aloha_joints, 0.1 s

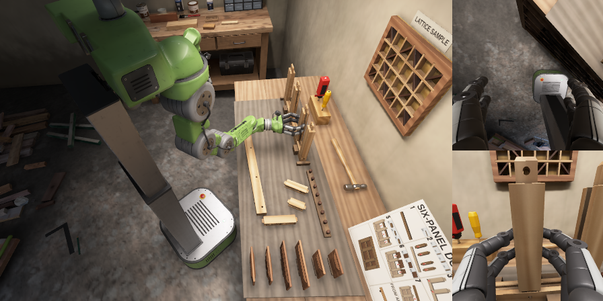R joints -18 -5 34 41 58 74 3, 616 -255 163, 73 -68 0, -68 -73 0, 32, tips 19 -23 145, 18 25 146, -18 25 146, -18 -23 145. L joints 19 -34 91 55 59 -146 130, 425 315 231, 0 0 -100, 0 -100 0, 126, tips 18 74 147, 18 -74 147, -18 -74 147, -18 74 147. Torso joints 817. Base. Camera -139 -662 989, 36 51 -78, 76 -65 -8
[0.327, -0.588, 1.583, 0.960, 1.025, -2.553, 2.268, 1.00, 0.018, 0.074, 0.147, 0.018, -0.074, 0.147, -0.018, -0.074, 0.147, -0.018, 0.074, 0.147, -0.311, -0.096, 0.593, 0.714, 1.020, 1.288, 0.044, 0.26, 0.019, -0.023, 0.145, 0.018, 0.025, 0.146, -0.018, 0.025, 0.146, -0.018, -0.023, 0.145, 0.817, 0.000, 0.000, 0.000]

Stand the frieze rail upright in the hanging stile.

[0.328, -0.588, 1.583, 0.959, 1.025, -2.553, 2.268, 1.00, 0.018, 0.074, 0.147, 0.018, -0.074, 0.147, -0.018, -0.074, 0.147, -0.018, 0.074, 0.147, -0.313, -0.101, 0.598, 0.718, 1.022, 1.290, 0.038, 0.14, 0.019, 0.002, 0.135, 0.018, -0.012, 0.129, -0.018, -0.012, 0.128, -0.018, 0.012, 0.128, 0.817, 0.000, 0.000, 0.000]
